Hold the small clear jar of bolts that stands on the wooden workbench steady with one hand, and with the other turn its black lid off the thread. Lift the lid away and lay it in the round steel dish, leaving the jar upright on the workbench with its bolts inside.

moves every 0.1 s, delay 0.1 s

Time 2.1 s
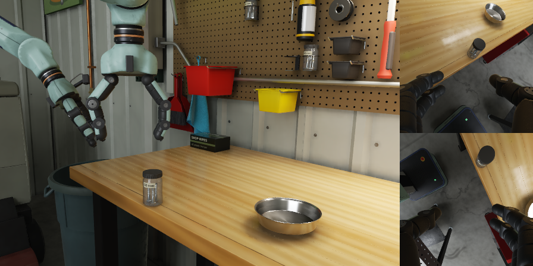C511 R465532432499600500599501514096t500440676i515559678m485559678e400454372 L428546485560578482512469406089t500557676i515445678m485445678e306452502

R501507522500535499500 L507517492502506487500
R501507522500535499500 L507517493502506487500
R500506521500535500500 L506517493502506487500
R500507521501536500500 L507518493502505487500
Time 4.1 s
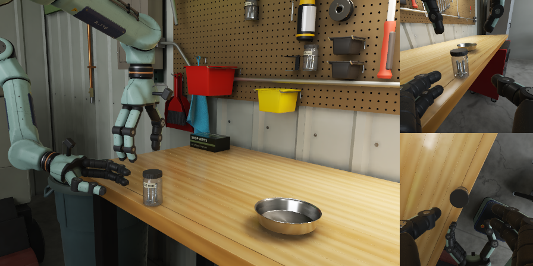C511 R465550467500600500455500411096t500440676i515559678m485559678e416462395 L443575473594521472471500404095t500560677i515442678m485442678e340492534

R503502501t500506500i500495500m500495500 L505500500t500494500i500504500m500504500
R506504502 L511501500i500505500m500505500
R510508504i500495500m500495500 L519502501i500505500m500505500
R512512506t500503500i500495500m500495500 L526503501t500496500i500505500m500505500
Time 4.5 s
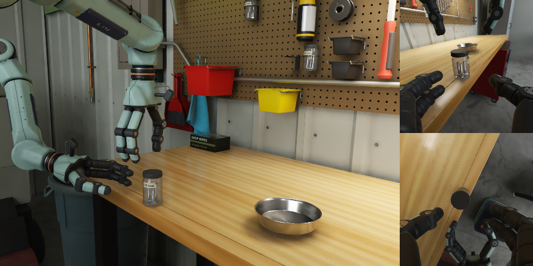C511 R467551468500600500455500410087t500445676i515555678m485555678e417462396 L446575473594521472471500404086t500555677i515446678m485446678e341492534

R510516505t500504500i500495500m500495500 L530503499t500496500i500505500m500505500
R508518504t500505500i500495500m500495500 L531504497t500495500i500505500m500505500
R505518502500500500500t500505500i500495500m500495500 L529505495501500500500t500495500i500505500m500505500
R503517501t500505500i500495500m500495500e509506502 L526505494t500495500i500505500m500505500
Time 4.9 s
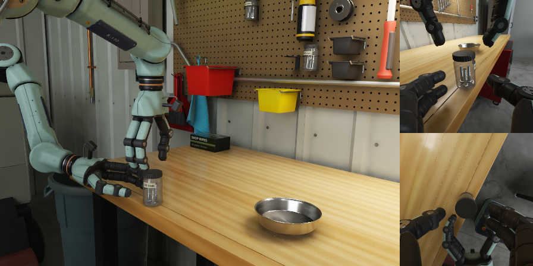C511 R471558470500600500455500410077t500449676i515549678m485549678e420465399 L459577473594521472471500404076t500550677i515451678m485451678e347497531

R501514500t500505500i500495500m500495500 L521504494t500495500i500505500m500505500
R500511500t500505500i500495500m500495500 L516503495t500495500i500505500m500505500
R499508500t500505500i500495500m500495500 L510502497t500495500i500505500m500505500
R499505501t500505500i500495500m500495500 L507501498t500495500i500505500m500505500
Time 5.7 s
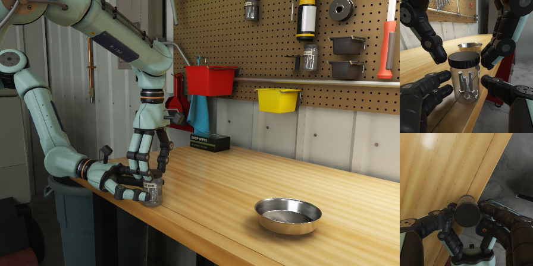C511 R471565470500600500456500410055t500461676i515538678m485538678e423468400 L469579470594521472471500404053t500538677i515463678m485463678e354501527

Rt500504500i500495500m500495500 Lt500495500i500505500m500505500
Rt500504500i500495500m500495500 Lt500495500i500505500m500505500
Rt500504500i500495500m500495500 Lt500491498i500507498m500507498
Rt500504500i500499500m500500499 Lt500480493i500516495m500516495
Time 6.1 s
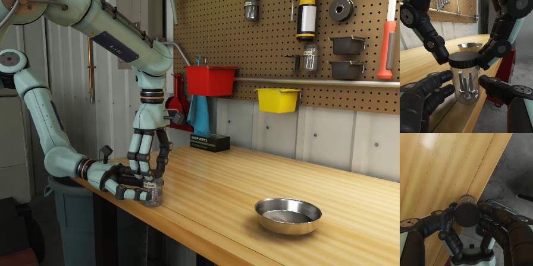C511 R471565470500600500456500410045t500465676i515533678m485533678e423468400 L469579470594521472471500404046t500534677i515466679m485466679e354501527

Rt500509498i500493498m500493498 Lt500469488i500525492m500525492
Rt500520493i500484495m500484495 Lt500469488i500525492
Rt500530488i500475492m500474492 Lt500469488i500526492m500526492
Rt500530488
Rt500530488i500475492m500474492
hold
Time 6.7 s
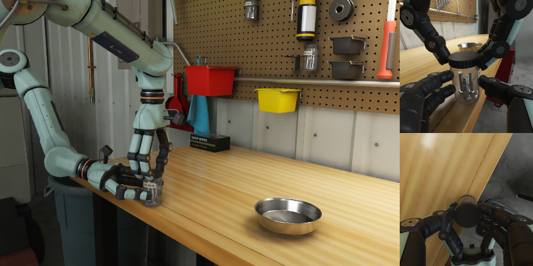C511 R471565470500600500456500410041t500468676i515531678m485532677e423468400 L469579470594521472471500404043t500532676i515467678m485467678e354501527

hold
R500498500
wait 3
R500500500500495500500
R500501500500489500500
R500501500500483500500
R500501499500479500500
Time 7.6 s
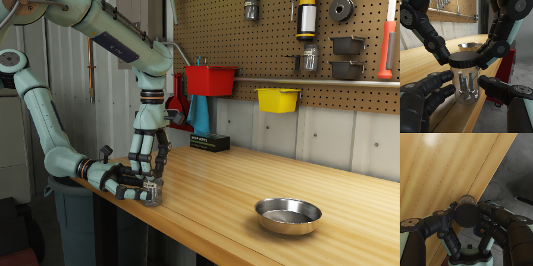C511 R471565470500600500462500407040t500468676i515531678m485531677e424468400 L469579470594521472471500404043t500533676i515467678m485467678e354501527

R500501499500475500500
R500501500500471500500 Lt500467487i500524494m500523494
R500500501500468499500m500478494
R500500501500465499500
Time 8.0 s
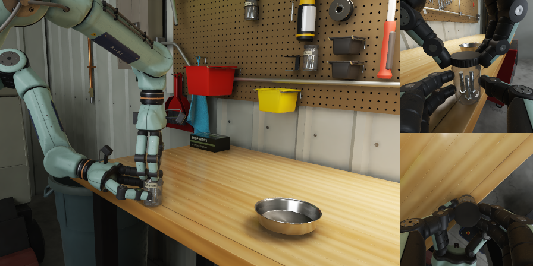C511 R471565470499600500495500400039t500468675i515531678m485528677e425468399 L469579470594521474473500404043t500535677i515469677m485469676e355501526

R500499500500463500500e505504494
R500498500500464500500
R501498500501476500500
hold
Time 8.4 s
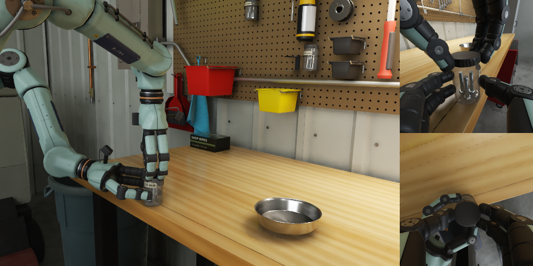C511 R471565470500600499542499409039t500468675i515532678m485529677e426470398 L469579470594521474473500404043t500533676i515467678m485468678e355501526

Li500526491m500525492
hold
R500498500500498500500
R500498500500489500500
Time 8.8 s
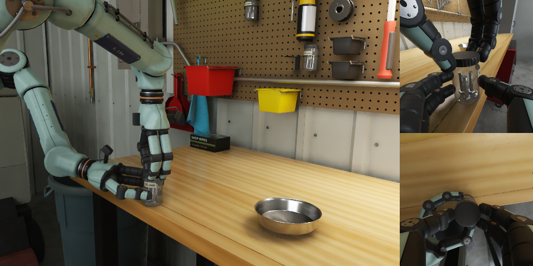C511 R471565470500600500550500413039t500468675i515532678m485529677e426470397 L469579470594521473472500404043t500532676i515467678m485467678e354501527

R500498501500479500500
R500497500501469500500
R500497500501461500500
R500497500500457499500
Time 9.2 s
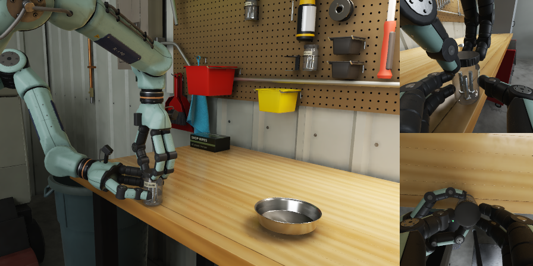C511 R471565470499600500572500431039t500468675i515532678m485529678e427470397 L469579470594521472472500404043t500532676i515467678m485467678e354501527

R499498500500457500500e504504495
R499498500500457500500
R500498500501457500500
R500498500500456500500
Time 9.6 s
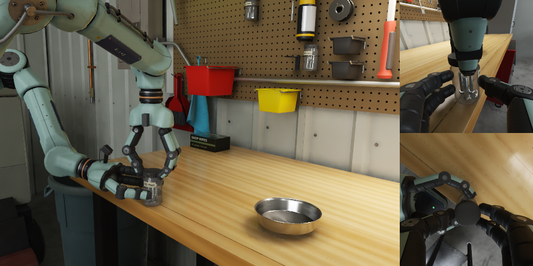C511 R471565469500600500598500480039t500468675i515532678m485529678e428471395 L469579470594521472472500404043t500532676i515467678m485467678e354501527

R499498500500456500500
R499498500500457501500e506504495
R500498500500457501500i500473491m500479493
R500498500500456500500
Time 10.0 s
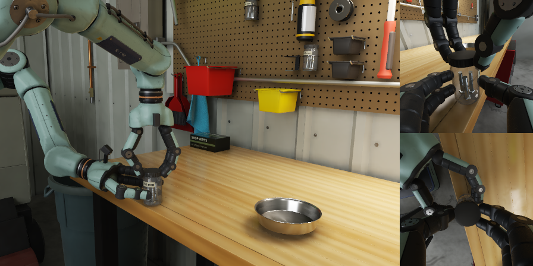C511 R471565469500600500587500550039t500468675i515532678m485529678e430473393 L469579470594521472472500404043t500533676i515467678m485467678e354501527

R499498500500456500500
R499498500500457500500
R500498500499458500500
R500498500499458500500e506506498
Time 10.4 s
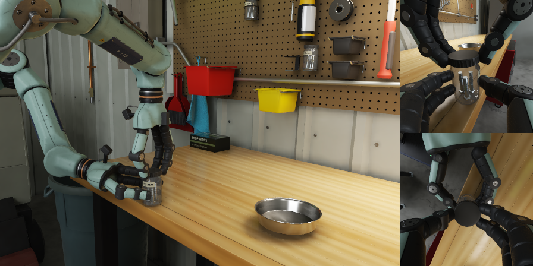C511 R471565469500600501539499592039t500468675i515532678m485529678e431474392 L469579470594520472471500404043t500533676i515467678m485467678e354501527

R500498500499458501500
R501498499500458501500
R501498499500458500500
R500498500499458500500
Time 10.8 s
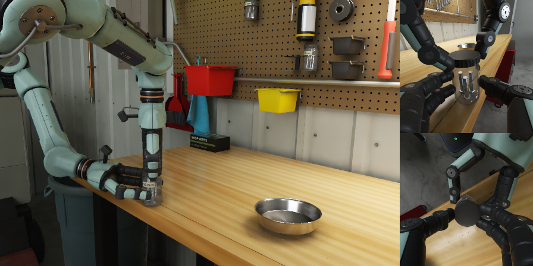C511 R471564469500600500485500599039t500468675i515532678m485529678e434476391 L469579470594520472471500404043t500533676i515467678m485467678e354501527

R500498500499458500500
R501499500500458500500e504505497
R500498500500458499500
R500498499500459499500e506507496
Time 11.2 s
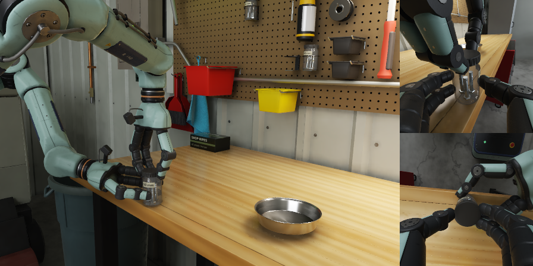C511 R472564469499600500425499566039t500468675i515532678m485529678e435478390 L469579470594520472471501404043t500533676i515467678m485467678e354501527

R501497500499458499500
R501497500499458500500e510511495
R501496500500461500500e512514493
R500498499500467500500e508510495
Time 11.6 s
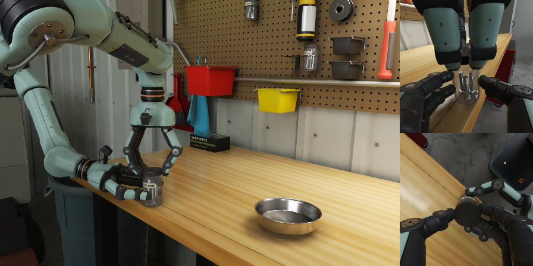C511 R472563470500600500400500509039t500468675i515532678m485529678e438481388 L469579470594521472471501404043t500533676i515467678m485467678e354501527

R500498500500475499500
R499498501500484500500
R500499500500491500500
hold
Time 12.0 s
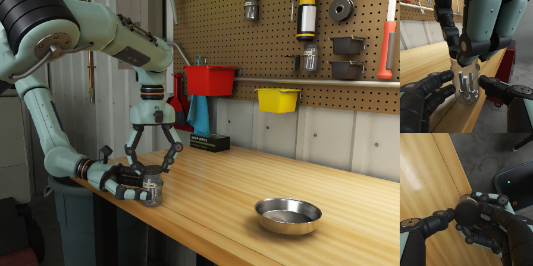C511 R472562470500600500404500471039t500468675i515532678m485529678e440483387 L469579470594521472471500404043t500533676i515467678m485467678e354501527

hold
hold
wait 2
R499501500
hold
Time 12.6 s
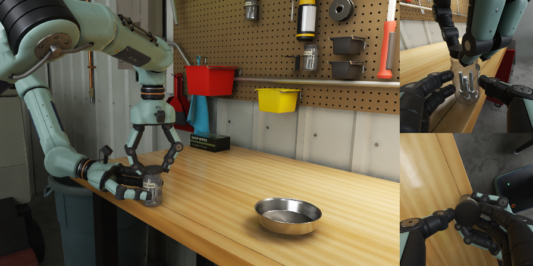C511 R472563469500600500405500468039t500468675i515532678m485529678e440483387 L469579470594521472471500404043t500533676i515467678m485467678e354501527

hold
hold
R501494500
R502487500
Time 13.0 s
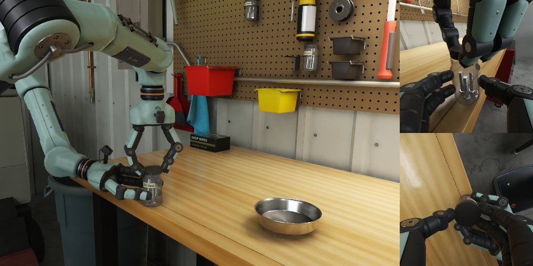C511 R472563469500600500405500468039t500468675i515532678m485529678e440483387 L469579470594521472471500404043t500533676i515467678m485467678e354501527

R507481497500501500500
R514480494500503499500
R526485489500509498500
R536491485501515497500e503504497
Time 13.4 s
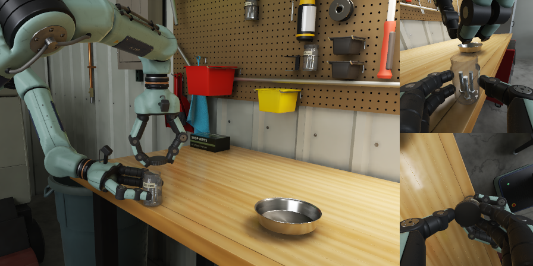C511 R476555468501600501404501472039t500468675i515532678m485529678e438481387 L469579470594521472471500404043t500533676i515467678m485467678e354501527

R541496483501519497500e505507495
R541499482502521496500
R540501483502523495500
R540502482503525495500
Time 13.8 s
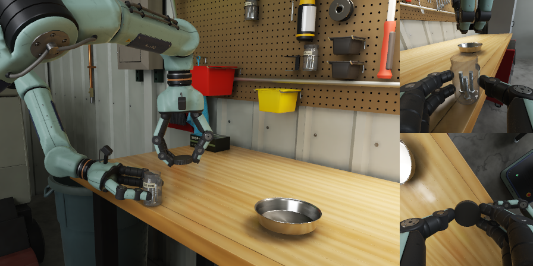C511 R494553461506600502400506500039t500468675i515532678m485529678e440483386 L469579470594521472471500404043t500533676i515467678m485467678e354501527

R541504482504526495500
R541505482504526495500
R540505483505526495500e508511497
R540505483505526495500e509514496
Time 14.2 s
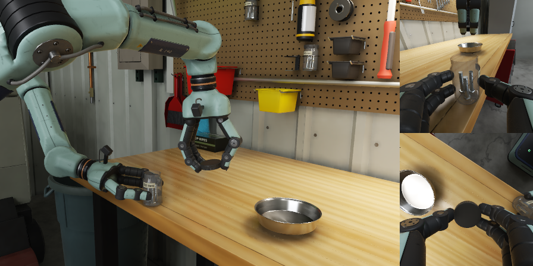C511 R512555453513599504408511539039t500468675i515531678m485529678e442486385 L469579470594521472471500404043t500533676i515467678m485467678e354501527

R540506482506525495500
R541507483506524496500
R540508483506522496500
R540509484506521496500
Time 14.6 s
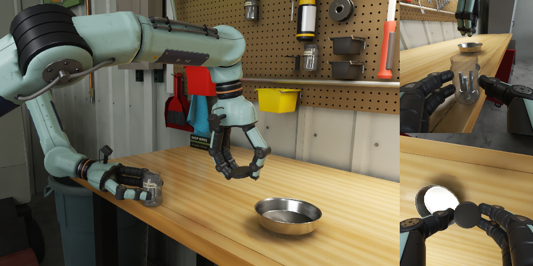C511 R529558446520598506430510570039t500468675i515531678m485529678e446493385 L469579470594521472471500404043t500533676i515467678m485467678e354501527

R539511483505519496500
R537514485504515497500
R532515487503509498500
R525516490
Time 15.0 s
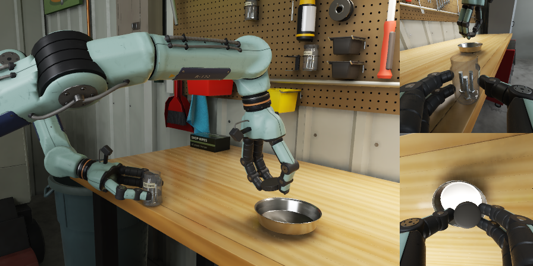C511 R546563439525597507450507586039t500468675i515531678m485529678e451501388 L469579470594521472471500404043t500533676i515467678m485467678e354501527

R516515494
R509513497
R504506499
R501502500
